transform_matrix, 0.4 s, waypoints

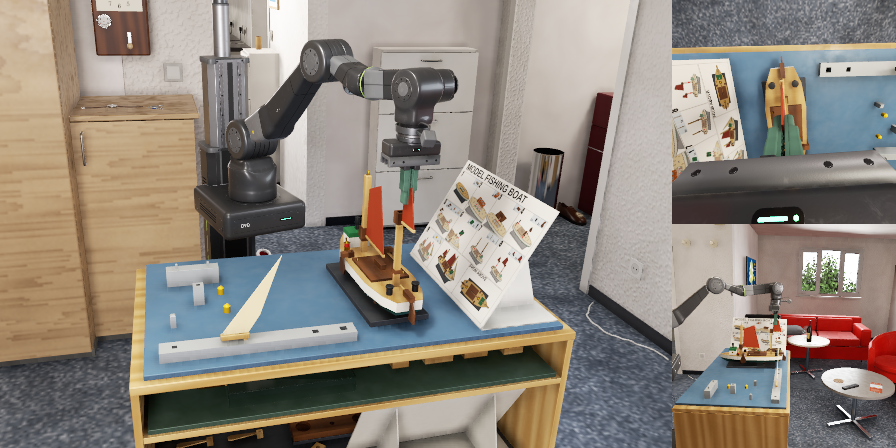R 775 50 303, 0 -1 -100, -19 -98 1, 1. Base. Camera 1787 -701 713, -81 47 -35, 49 87 3
matrix: 0.982 -0.187 -0.003 0.775 -0.187 -0.982 -0.009 0.050 -0.002 0.009 -1.000 0.303; gripper: 0.001
base: 0.000 0.000 0.000

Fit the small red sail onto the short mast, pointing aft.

matrix: 0.982 -0.187 -0.004 0.774 -0.187 -0.982 -0.009 0.050 -0.002 0.009 -1.000 0.293; gripper: 0.000
